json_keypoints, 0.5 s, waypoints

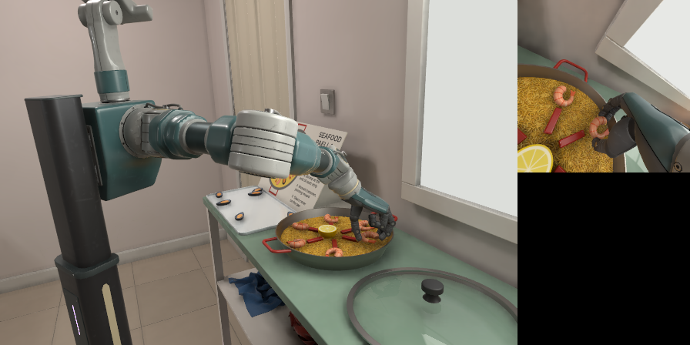R 368 -523 56, 0 0 -100, 68 -74 0, 39, tips 14 19 125, 23 73 126, 6 74 125, -10 41 60, -22 40 55. Base. Camera -451 -848 475, 75 61 -27, 61 -79 -7
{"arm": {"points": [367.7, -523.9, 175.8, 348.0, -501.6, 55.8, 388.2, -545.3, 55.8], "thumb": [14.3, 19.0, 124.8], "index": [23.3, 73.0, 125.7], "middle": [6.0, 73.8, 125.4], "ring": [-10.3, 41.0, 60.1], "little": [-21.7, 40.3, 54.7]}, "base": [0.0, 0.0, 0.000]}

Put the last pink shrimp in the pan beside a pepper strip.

{"arm": {"points": [367.5, -522.8, 160.5, 352.7, -506.3, 40.5, 382.9, -539.1, 40.5], "thumb": [14.2, 24.0, 124.3], "index": [23.7, 70.6, 125.0], "middle": [6.0, 70.2, 124.5], "ring": [-10.5, 41.3, 59.9], "little": [-21.2, 39.8, 55.1]}, "base": [0.0, 0.1, 0.000]}
